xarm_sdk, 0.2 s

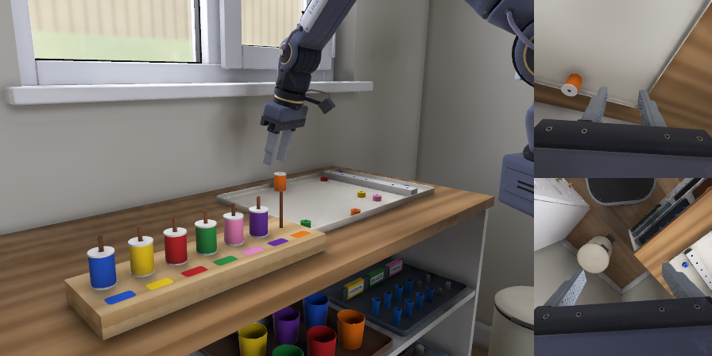R 377 -10 292, 0 0 -100, 0 100 0, 110. L 414 573 113, 15 20 -97, -79 62 1, 44. Base. Camera -527 665 289, 97 -8 -23, -8 -100 0
right.set_servo_cartesian([377.2, -9.6, 291.5, -179.9, -0.1, -180.0])
right.set_gripper_position(850)
left.set_servo_cartesian([414.1, 572.9, 113.1, 179.7, 14.8, -128.2])
left.set_gripper_position(339)
base.move(0.0, 0.0, 0.0)

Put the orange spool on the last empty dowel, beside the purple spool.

right.set_servo_cartesian([377.2, -9.7, 291.5, -180.0, -0.1, -180.0])
left.set_servo_cartesian([465.6, 561.5, 103.9, 180.2, 14.7, -135.1])
base.move(0.0, 0.1, 0.0)
